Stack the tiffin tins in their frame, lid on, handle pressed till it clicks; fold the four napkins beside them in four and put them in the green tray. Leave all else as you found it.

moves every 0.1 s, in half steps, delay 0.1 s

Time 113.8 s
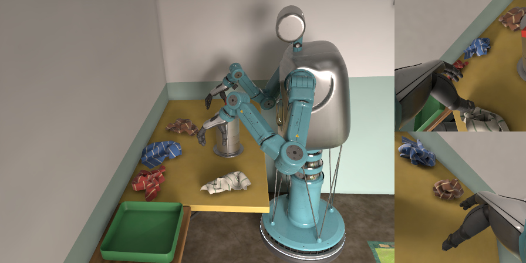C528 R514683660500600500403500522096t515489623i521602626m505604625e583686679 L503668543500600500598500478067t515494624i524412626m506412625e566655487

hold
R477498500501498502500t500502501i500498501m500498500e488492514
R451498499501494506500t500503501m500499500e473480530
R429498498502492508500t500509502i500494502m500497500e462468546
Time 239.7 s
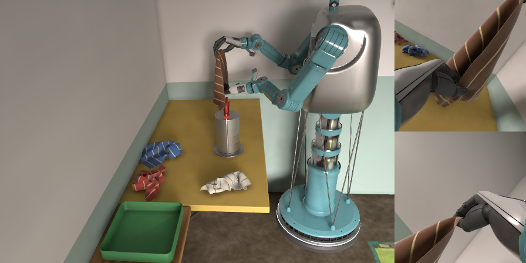C528 R517616691418557504443419486000t515543623i522552625m505553624e629648709 L530671688457538582589500546000t515461626i521449626m504452627e591650591

hold
hold
Lt502481493
hold
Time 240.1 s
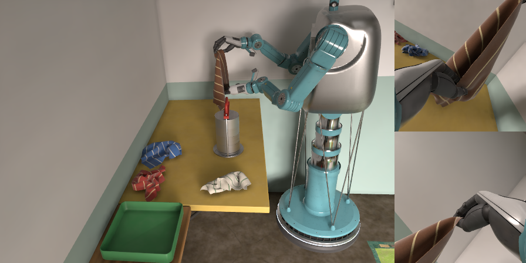C528 R517616691418557504443419486000t515543623i522552625m505553624e629648709 L530671688457538582589500546000t514461625i520449626m504452626e591650591

hold
hold
hold
hold
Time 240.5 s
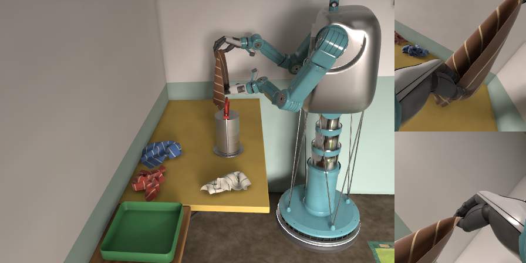C528 R517616691418557504443419486000t515543623i522552625m505553624e629648709 L530671688457538582589500546000t514461625i520449626m504452626e591650591

hold
hold
hold
R505500501499502498500 L505492485493502504500
R514500504 L512480470486504508500
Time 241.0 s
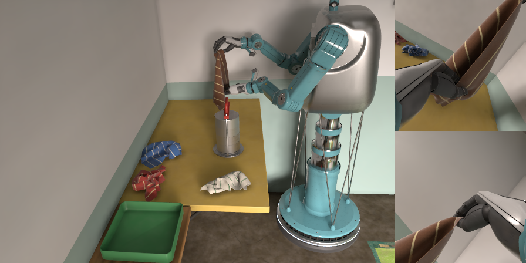C528 R517616691418557504443419486000t515543623i522552625m505553624e629648709 L530671688457538582589500546000t514461625i520449626m504452626e591650591

R519502505498502497500 L520472456478504510500
R523504507497502495500 L522466450475506513500m501507497
R526506508497504495500 L520464447473506514500
R526508508498504497500 L518466448471506515500e484498449
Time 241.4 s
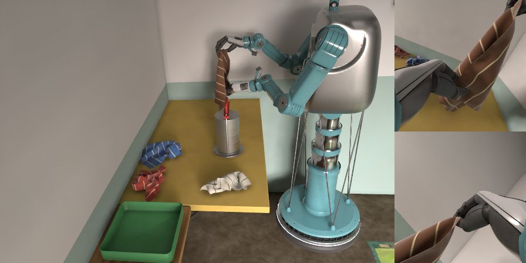C528 R521616692420559504441420488000t515543623i522552625m505553624e631649709 L534665679456546577590513542000t514461625i520449626m504452626e591652582

R525510506496504498500 L514466452471506515500m500507496e481494456
R524510505495504496500 L510466454471506515500e481494460
R524512505497504495500 L510466457471506515500e480492463
R525514504497504495500 L505466458474506515500e480490466
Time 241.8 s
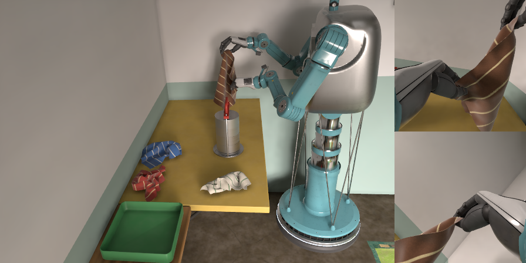C528 R527618694421561505438422492000t515543623i522552625m505553624e636651708 L537658668454557568589531534000t514461625i520449626m504452626e587651572

R524516502497504495500 L504468460474506515500e481488467
R524518502497504495500 L504470460471506515500e480486470
R524520502498504497500 L505470462471504515500e479484473
R524522502496504498500 L504470463471504515500
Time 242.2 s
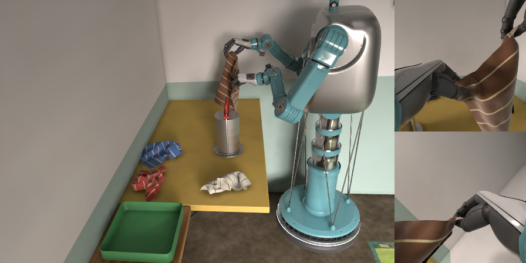C528 R532622694424564506435424495000t515543623i522552625m505553624e641653706 L538652658450564558586547522000t514461625i520450626m504452626e583649564

R522524501495502496500 L501472467473506514500
R522524501497502495500 L499472470473506514500
R520524502497504495500 L498474473471506515500
R520522502497504495500 L499476475471506515500
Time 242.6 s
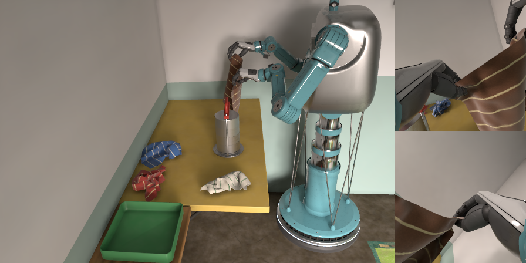C528 R537627695425566505433425499000t515543623i522552625m505553624e647655705 L538646651445569546581559507000t514460625i520450626m504452626e579645559

R519522500497504495500 L498476478471506515500e476478486
R517524501496504498500 L497478479473504514500e477478488
R516526500496504498500 L498480480473504514500e479480489
R516526500497504495500 L500482484473506514500
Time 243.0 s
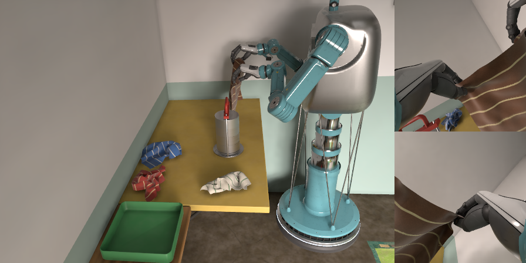C528 R541632695428569506431427503000t515543623i522552625m505553624e652657702 L537641645439572534574567491000t514460625i520450625m504452626e574641556

R512520500 L500486488477504512500
R507516500498502497500 L499488491483502507500
L500494496491502505500i500513495
R503502501
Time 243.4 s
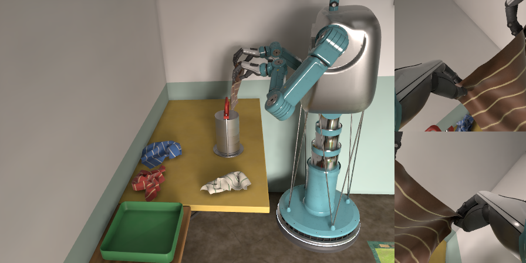C528 R544637695430571506429429506000t515543623i522552625m505553624e656658700 L537637642434571524567570477000t514460625i520450625m504452626e571638554

hold
hold
hold
hold
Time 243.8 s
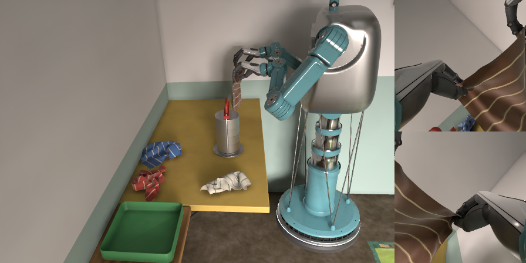C528 R544637695430571506429430506000t515543623i522552625m505553624e657658700 L537637642433570523566571476000t514461625i521451625m504452626e571637554

hold
hold
hold
hold
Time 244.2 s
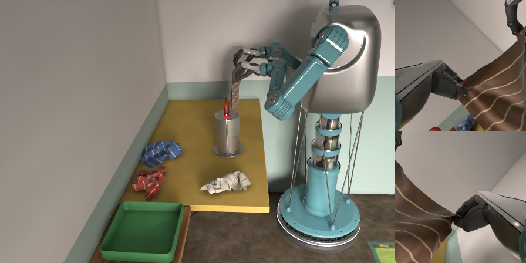C528 R544637695430571506429430506000t515543623i522552625m505553624e656658700 L537637642433571523566571476000t514461625i521451625m504452626e571637554

hold
hold
hold
hold
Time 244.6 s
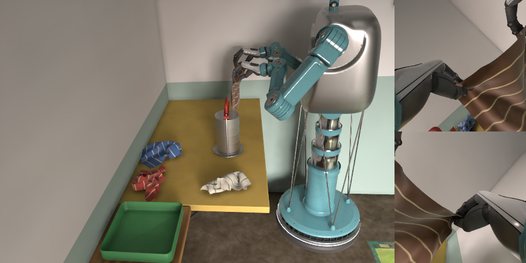C528 R544637695430571506429430506000t515543623i522552625m505553624e656658700 L537637642433571523566571476000t514461625i521451625m504452626e571637554

hold
hold
hold
hold
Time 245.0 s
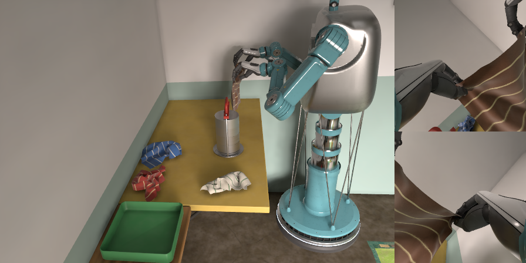C528 R544637695430571506429430506000t515543623i522552625m505553624e656658700 L537637642433571523566571476000t514461625i521451625m504452626e571637554

hold
hold
hold
hold
